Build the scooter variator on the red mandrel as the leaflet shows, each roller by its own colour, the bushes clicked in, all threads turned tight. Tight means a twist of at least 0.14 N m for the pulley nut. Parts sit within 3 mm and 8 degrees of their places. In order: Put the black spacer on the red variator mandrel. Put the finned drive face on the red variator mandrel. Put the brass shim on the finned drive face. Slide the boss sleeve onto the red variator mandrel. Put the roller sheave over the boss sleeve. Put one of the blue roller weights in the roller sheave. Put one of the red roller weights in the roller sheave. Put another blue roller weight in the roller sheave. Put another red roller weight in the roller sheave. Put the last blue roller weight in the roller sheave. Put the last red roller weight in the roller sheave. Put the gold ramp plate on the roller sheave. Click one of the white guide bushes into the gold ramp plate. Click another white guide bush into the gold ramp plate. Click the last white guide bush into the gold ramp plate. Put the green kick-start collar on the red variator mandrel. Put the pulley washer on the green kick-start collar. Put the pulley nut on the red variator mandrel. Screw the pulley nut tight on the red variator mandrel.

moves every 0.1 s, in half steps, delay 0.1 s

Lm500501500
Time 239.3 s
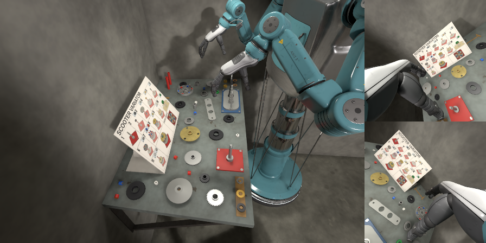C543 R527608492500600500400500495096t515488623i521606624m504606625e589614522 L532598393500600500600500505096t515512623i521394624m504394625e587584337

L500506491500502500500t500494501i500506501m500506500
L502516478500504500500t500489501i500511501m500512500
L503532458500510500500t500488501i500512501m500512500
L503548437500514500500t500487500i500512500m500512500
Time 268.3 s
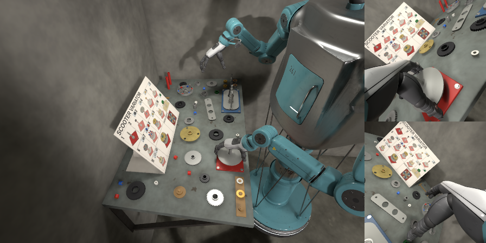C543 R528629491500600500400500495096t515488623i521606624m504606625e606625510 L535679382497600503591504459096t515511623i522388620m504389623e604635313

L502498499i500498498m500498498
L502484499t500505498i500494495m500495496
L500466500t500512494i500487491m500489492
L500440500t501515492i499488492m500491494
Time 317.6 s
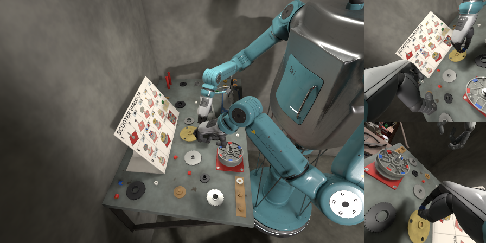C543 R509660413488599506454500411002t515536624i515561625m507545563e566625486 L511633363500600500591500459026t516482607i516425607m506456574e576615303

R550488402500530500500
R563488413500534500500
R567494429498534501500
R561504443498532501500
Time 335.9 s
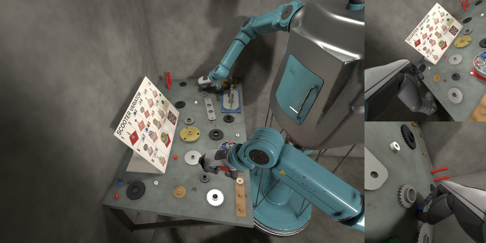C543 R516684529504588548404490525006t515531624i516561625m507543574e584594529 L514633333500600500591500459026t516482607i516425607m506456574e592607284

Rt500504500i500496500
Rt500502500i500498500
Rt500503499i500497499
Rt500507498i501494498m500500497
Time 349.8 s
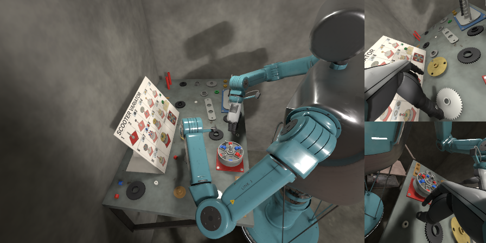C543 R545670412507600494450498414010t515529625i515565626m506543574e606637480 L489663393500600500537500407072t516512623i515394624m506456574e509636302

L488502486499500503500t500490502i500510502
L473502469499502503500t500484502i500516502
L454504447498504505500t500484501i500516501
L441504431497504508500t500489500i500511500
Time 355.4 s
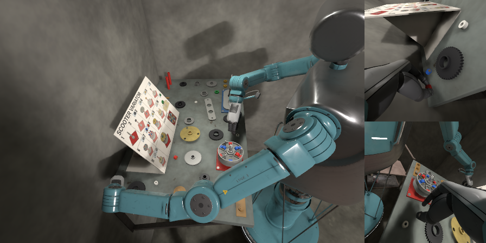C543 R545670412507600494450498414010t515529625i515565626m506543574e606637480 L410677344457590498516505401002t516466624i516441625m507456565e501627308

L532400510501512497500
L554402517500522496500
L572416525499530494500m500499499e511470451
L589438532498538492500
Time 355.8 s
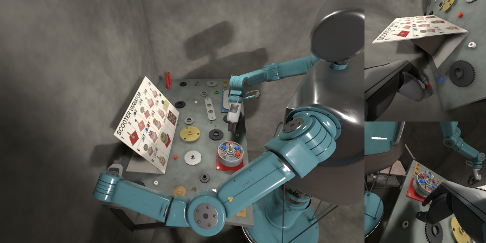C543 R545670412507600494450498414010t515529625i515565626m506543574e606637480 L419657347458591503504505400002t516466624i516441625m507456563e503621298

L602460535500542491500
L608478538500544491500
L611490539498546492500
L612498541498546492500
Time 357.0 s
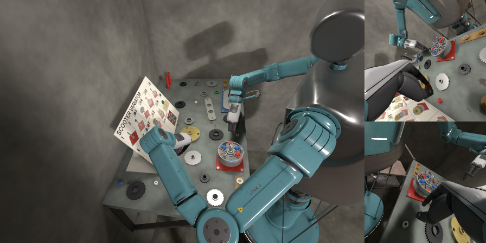C543 R545670412507600494450498414010t515529625i515565626m506543574e606637480 L488650372486597521421501439003t516466624i516441625m507455562e507624293

L613502543493544495500
L611504543494544497500
L610506542492546497500
L610514542492546497500
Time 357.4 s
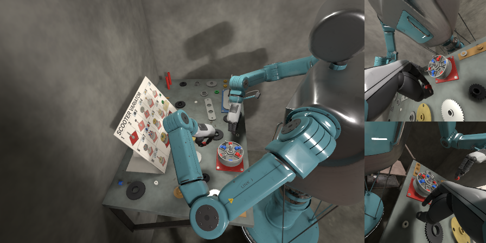C543 R545670412507600494450498414010t515529625i515565626m506543574e606637480 L512651381494598518405500467003t516466624i516441625m507455562e503630306

L605522542492542497500
L587536533493534499500
L564546523496526500500
L536546513
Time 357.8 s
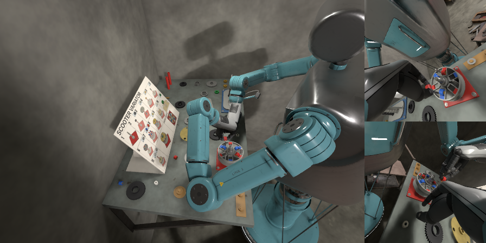C543 R545670412507600494450498414010t515529625i515565626m506543574e606637480 L532657388499599513400500495003t516466624i516441625m507455562e504638322

L512538505500504500500
L500528500
L500522500
L500512500
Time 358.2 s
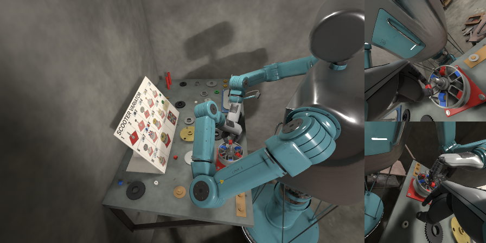C543 R545670412507600494450498414010t515529625i515565626m506543574e606637480 L535664389499599513400500499003t516466624i516441625m507455562e506641321

hold
hold
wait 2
L499500498500504500500
L498502496500508500500
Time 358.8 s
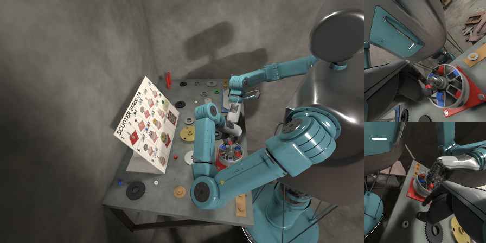C543 R545670412507600494450498414010t515529625i515565626m506543574e606637480 L535665389499599513400500499003t516466624i516441625m507455562e506641321

L499504498501508502500
L499508498
L500510500500502500500
L500512500
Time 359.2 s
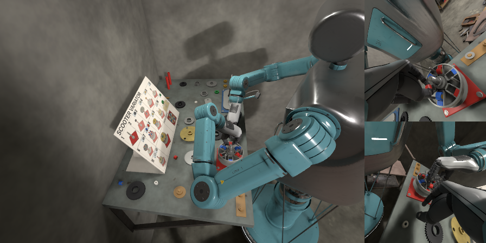C543 R545670412507600494450498414010t515529625i515565626m506543574e606637480 L535666389499599514400499504003t516466624i516441625m507455562e506641321

hold
hold
hold
L500496500
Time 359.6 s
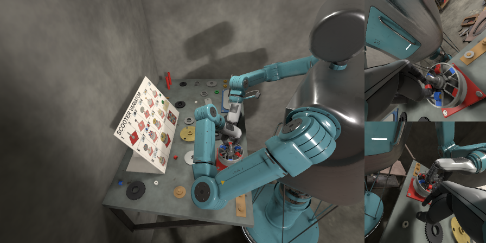C543 R545670412507600494450498414010t515529625i515565626m506543574e606637480 L535667389500599513400499504002t516466624i516441625m507455562e506641321

L500490500
L500486500
L500486500
hold
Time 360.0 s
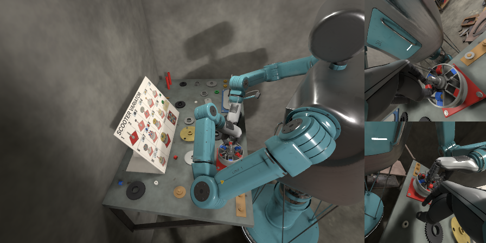C543 R545670412507600494450498414010t515529625i515565626m506543574e606637480 L535665389500599513400499504002t516466624i516441625m507455562e505641322

hold
hold
L502500499502498504500
L502500499501496506500
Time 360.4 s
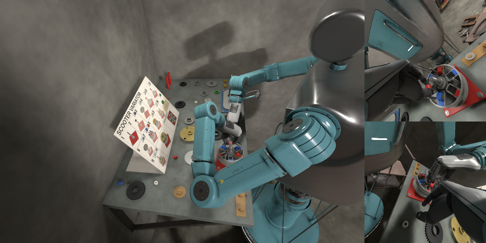C543 R545670412507600494450498414010t515529625i515565626m506543574e606637480 L535665389499599514400498503002t516466624i516441625m507455562e505641322

L500504500
L500508500499498503500
L500512500
L500510500
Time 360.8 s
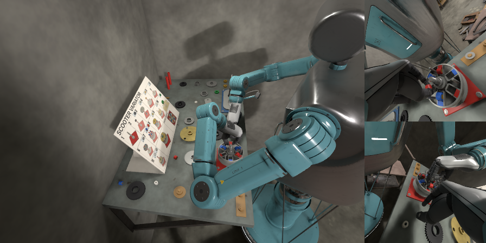C543 R545670412507600494450498414010t515529625i515565626m506543574e606637480 L535666389496599514400496502002t516466624i516441625m507455562e506641321

L500506500
hold
hold
hold
L500494500
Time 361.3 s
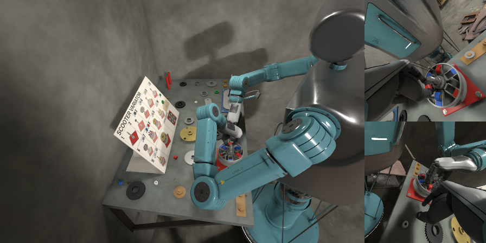C543 R545670412507600494450498414010t515529625i515565626m506543574e606637480 L535667389496599514400496502002t516466624i516441625m507455562e506641321

L500488500
L500486500
L500488500
L500492500
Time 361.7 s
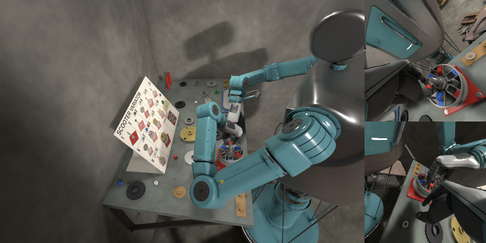C543 R545670412507600494450498414010t515529625i515565626m506543574e606637480 L535665389496599514400496502002t516466624i516441625m507455562e505640322

hold
hold
hold
L500504500
L503508501501498502500
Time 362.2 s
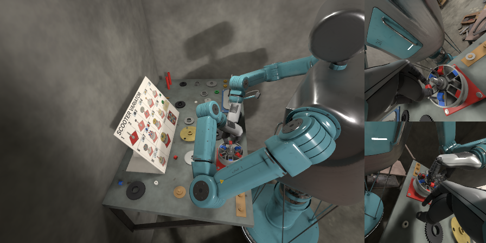C543 R545670412507600494450498414010t515529625i515565626m506543574e606637480 L535664389496599514400496502002t516466624i516441625m507455562e505640322

L503510501
L500512500
L499512498
L500512500
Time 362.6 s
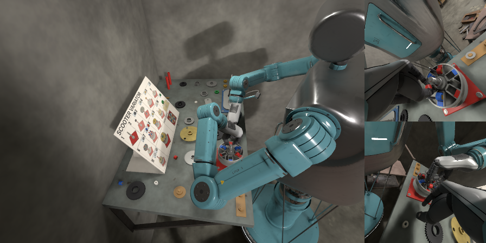C543 R545670412507600494450498414010t515529625i515565626m506543574e606637480 L535667389495599514400495501002t516466624i516441625m507455562e506641321

hold
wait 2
L500500500t500497499i500504499
L500502500t500501500i500501500
Li500499500
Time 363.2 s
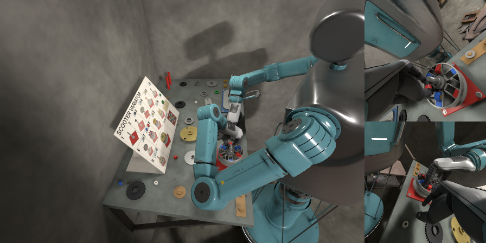C543 R545670412507600494450498414010t515529625i515565626m506543574e606637480 L535668389495599514400495501003t516466624i516441626m507455562e506641321

L500500500t500501500i500498500
L500498500t500502500i500498500
Lt500503500i499497500
Lt500502500m500500502
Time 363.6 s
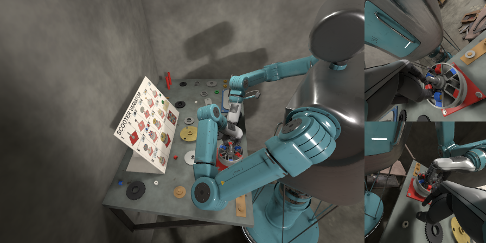C543 R545670412507600494450498414010t515529625i515565626m506543574e606637480 L535668389495599514400495501006t515468624i516438626m507455562e506641321

Li500498500
Lt500501500m500500505
Lm499501508
hold
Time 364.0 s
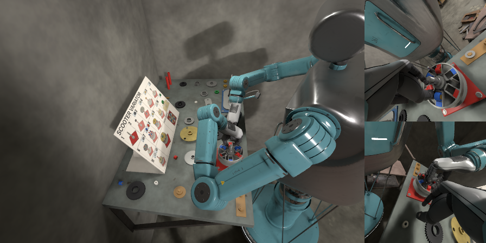C543 R545670412507600494450498414010t515529625i515565626m506543574e606637480 L535668389495599514400495501009t515470624i515436626m507456566e506641321

Lm500499504
Lm500500502
Lm500500502
L500496500t500503500i500498499
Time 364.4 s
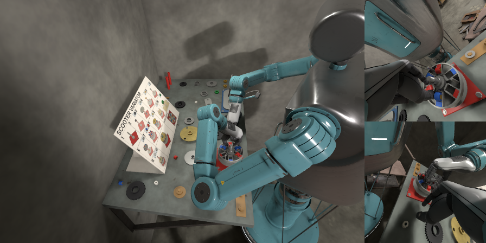C543 R545670412507600494450498414010t515529625i515565626m506543574e606637480 L535668389495599514400495501009t515470624i515436626m506456572e506641321

L500480500m500500502
L497458499t500502500i500498500
L488432490500494500500
L473416478497482499500e471446484
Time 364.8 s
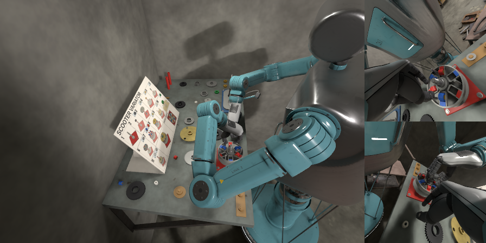C543 R545670412507600494450498414010t515529625i515565626m506543574e606637480 L534659388495599514400495499013t515473624i516434625m506456574e504638322

L448430457494464497500e475430436
L425454438491450496500e493432395
L411476425490442494500
L407488422491438491500
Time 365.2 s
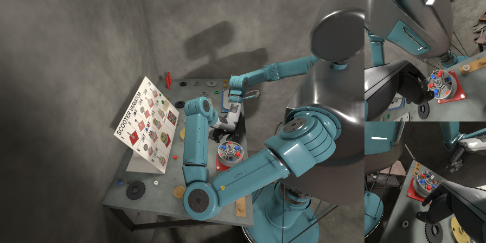C543 R545670412507600494450498414010t515529625i515565626m506543574e606637480 L520648376494600507406497467013t515473624i516434625m506456574e502624303

L405498423491438491500
L404504424492438493500
L404506424494438492500
L402506425494436489500
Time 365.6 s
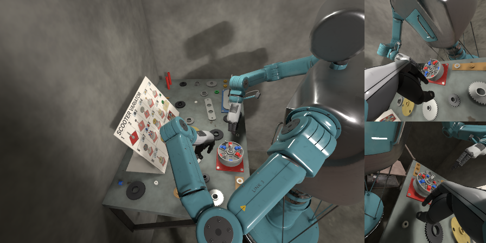C543 R545670412507600494450498414010t515529625i515565626m506543574e606637480 L500648360500600500430500429013t515473624i516434625m506456574e510608282

L400506430494434489500
L401508437497434490500
L404508442499434489500
L405508448499434489500
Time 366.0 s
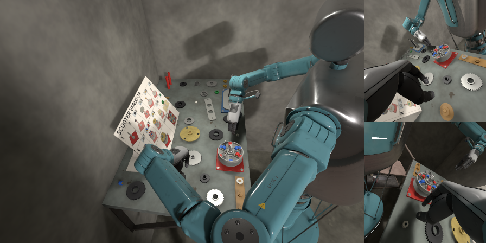C543 R545670412507600494450498414010t515529625i515565626m506543574e606637480 L480650346509600500471502404013t515473624i516434625m506456574e516593275

L404508455501436488500
L405508462502436490500
L409508469503434489500
L411508477506434490500
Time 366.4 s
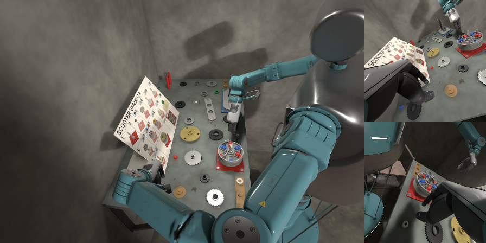C543 R545670412507600494450498414010t515529625i515565626m506543574e606637480 L460651338516598507519504402013t515473624i516434625m506456574e515595276

L410508484507434492500
L411510490507434492500
L410514497510434493500
L408520505511434494500
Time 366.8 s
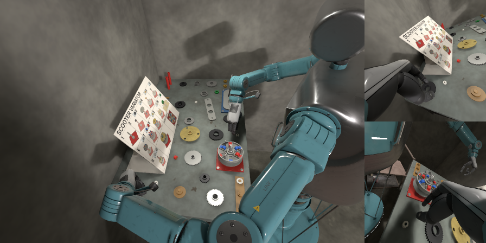C543 R545670412507600494450498414010t515529625i515565626m506543574e606637480 L442653335516596521563507422013t515473624i516434625m506456574e513603278

L404532519510436497500
L402544533510440497500
L406556549508450498500
L415564558507462501500
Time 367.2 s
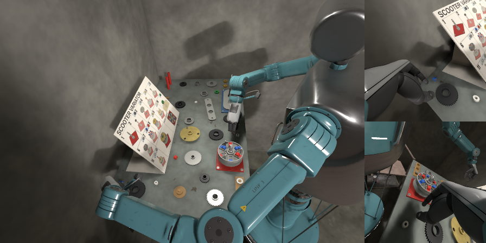C543 R545670412507600494450498414010t515529625i515565626m506543574e606637480 L421662340508594534589508456013t515473624i516434625m506456574e506617290

L431568563504476503500
L447564562501486502500
L466550552499494503500
L484534533
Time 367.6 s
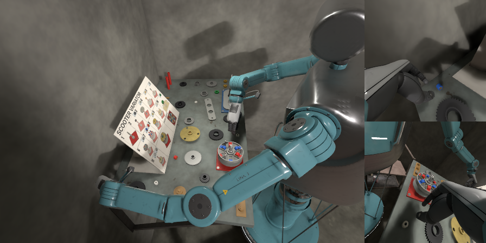C543 R545670412507600494450498414010t515529625i515565626m506543574e606637480 L409675352503593536594509468013t515473624i516434625m506456574e499624309

L495518516
hold
L499500503500500500500
hold
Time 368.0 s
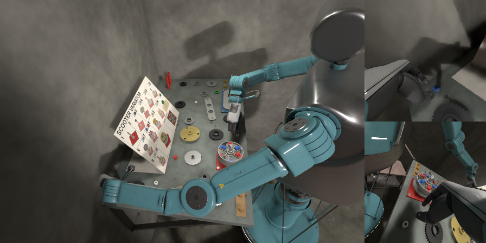C543 R545670412507600494450498414010t515529625i515565626m506543574e606637480 L409677354503593536594510468013t515473624i516434625m506456574e499625312

hold
L500506509
L500514518
L501522520
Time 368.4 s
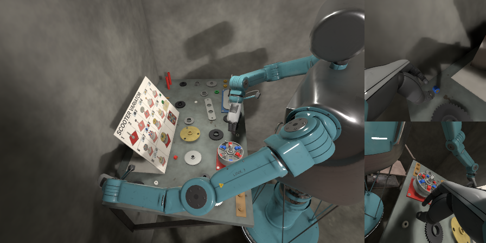C543 R545670412507600494450498414010t515529625i515565626m506543574e606637480 L409678355503593536594510468013t515473624i516434625m506456574e499626314

L502524517
L501524511
L500520509
L500512504
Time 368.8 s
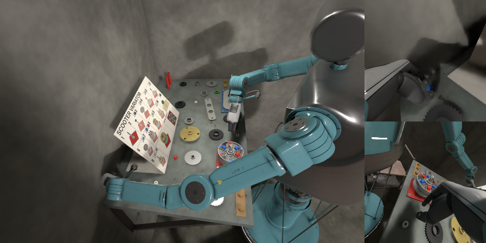C543 R545670412507600494450498414010t515529625i515565626m506543574e606637480 L409683358503593536594510468013t515473624i516434625m506456574e499627318

hold
hold
hold
Lt500495500i500505500
hold
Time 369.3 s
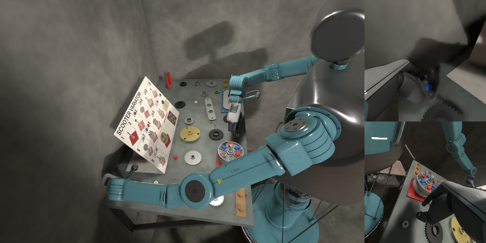C543 R545670412507600494450498414010t515529625i515565626m506543574e606637480 L409684358503593536594510468012t515472624i516434626m506456574e499627318

Li500505500
Lt500497500i500506500
Lt500497500i500505500
Lt500497500i501506500
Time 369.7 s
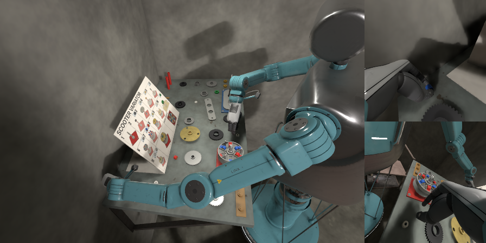C543 R545670412507600494450498414010t515529625i515565626m506543574e606637480 L409684358503593536594510468004t515468624i516441626m506456574e499627318

Lt500498500i501503499
Lt500494498i501507497m500500498
Lt501492498i501508497m500500497
Lt501491497i501508497m500500497
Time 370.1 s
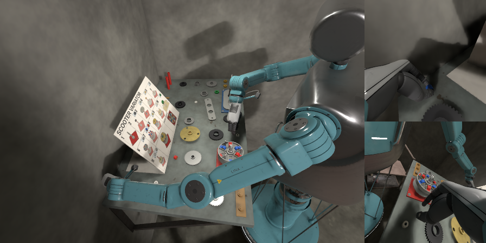C543 R545670412507600494450498414010t515529625i515565626m506543574e606637480 L409684358503593536594510468003t515467624i516442625m506456573e499627318

Li501508498m500500497
Lm500500497
Lt501492498m500500497
hold
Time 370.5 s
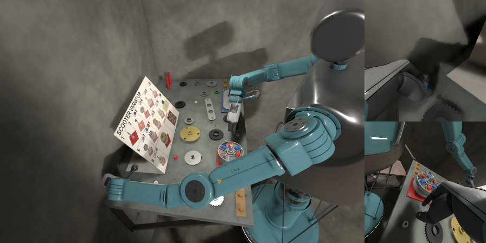C543 R545670412507600494450498414010t515529625i515565626m506543574e606637480 L409684358503593536594510468003t515467624i516442626m506456569e499627318

Lm500500497
R500490500 L500494500
R500472500 L500482500
R500446500 L503468496m500500497
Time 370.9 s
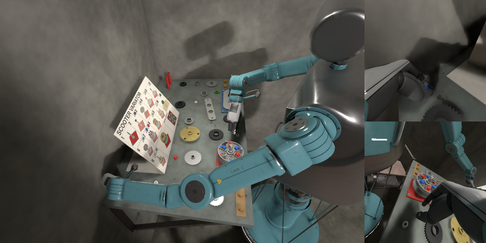C543 R545667412507600494450498414010t515529625i515565626m506543574e605636480 L409682358503593536594510468003t515467624i516443626m507456566e499627317

R500420500 L508458489
R502404499 L515444481
R502400499 L522426473m500499498e513470425
R502414499 L525414466e514458423
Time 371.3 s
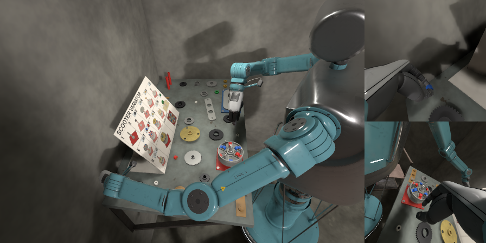C543 R545649412507600494450498414010t515529625i515565626m506543574e600627482 L412670355502593536594510468003t515467624i516443626m507455564e501623305

R500438500 L523408463
R500464500 L507412469
R498484501 L482420482
L470442511
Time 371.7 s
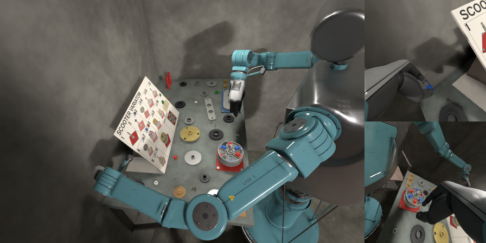C543 R545640411507600494450498414010t515529625i515565626m506543574e597622482 L413652348502593536594510468003t515467624i516443626m507455563e501615297

L473468548
L483492558
L492512540
L498520517
